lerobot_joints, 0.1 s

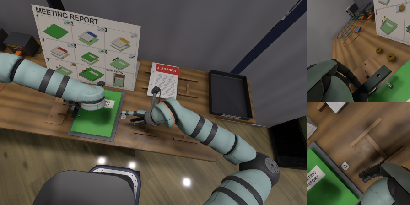R joints 56 65 -53 127 -112 72 -43, 397 -79 117, 0 94 -34, 0 -34 -94, 81, tips 13 -10 103, 18 89 104, 3 90 105. L joints 100 35 -104 105 -140 126 -44, 437 146 56, 7 8 -99, -1 -100 -8, 7, tips 15 -25 91, 15 -51 92, 5 -37 53. Torso joints 219. Base. Camera 212 -136 679, 43 -5 -90, 12 -99 12
{"right_j1.pos": 55.9, "right_j2.pos": 65.3, "right_j3.pos": -52.5, "right_j4.pos": 126.7, "right_j5.pos": -112.3, "right_j6.pos": 71.8, "right_j7.pos": -43.0, "right_grip.pos": 100, "right_thumb_x.pos": 12.7, "right_thumb_y.pos": -10.4, "right_thumb_z.pos": 103.3, "right_index_x.pos": 17.8, "right_index_y.pos": 89.1, "right_index_z.pos": 104.2, "right_middle_x.pos": 3.4, "right_middle_y.pos": 89.7, "right_middle_z.pos": 105.3, "left_j1.pos": 100.4, "left_j2.pos": 35.1, "left_j3.pos": -104.0, "left_j4.pos": 105.1, "left_j5.pos": -140.2, "left_j6.pos": 126.2, "left_j7.pos": -43.6, "left_grip.pos": 9, "left_thumb_x.pos": 14.7, "left_thumb_y.pos": -24.7, "left_thumb_z.pos": 90.7, "left_index_x.pos": 14.9, "left_index_y.pos": -50.8, "left_index_z.pos": 91.9, "left_middle_x.pos": 5.3, "left_middle_y.pos": -37.5, "left_middle_z.pos": 52.6, "t1.pos": 219.4, "forward.pos": 0.0, "left.pos": 0.0, "turn_left.pos": 0.0}

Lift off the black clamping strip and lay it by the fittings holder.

{"right_j1.pos": 55.9, "right_j2.pos": 65.3, "right_j3.pos": -52.6, "right_j4.pos": 126.7, "right_j5.pos": -112.3, "right_j6.pos": 71.8, "right_j7.pos": -43.0, "right_grip.pos": 100, "right_thumb_x.pos": 12.6, "right_thumb_y.pos": -10.3, "right_thumb_z.pos": 103.3, "right_index_x.pos": 17.8, "right_index_y.pos": 89.0, "right_index_z.pos": 104.3, "right_middle_x.pos": 3.4, "right_middle_y.pos": 89.6, "right_middle_z.pos": 105.3, "left_j1.pos": 100.0, "left_j2.pos": 39.6, "left_j3.pos": -105.2, "left_j4.pos": 109.2, "left_j5.pos": -141.2, "left_j6.pos": 124.9, "left_j7.pos": -42.4, "left_grip.pos": 0, "left_thumb_x.pos": 15.5, "left_thumb_y.pos": -31.8, "left_thumb_z.pos": 87.8, "left_index_x.pos": 17.1, "left_index_y.pos": -43.4, "left_index_z.pos": 88.3, "left_middle_x.pos": 5.3, "left_middle_y.pos": -37.5, "left_middle_z.pos": 52.5, "t1.pos": 219.4, "forward.pos": 0.0, "left.pos": 0.0, "turn_left.pos": 0.0}
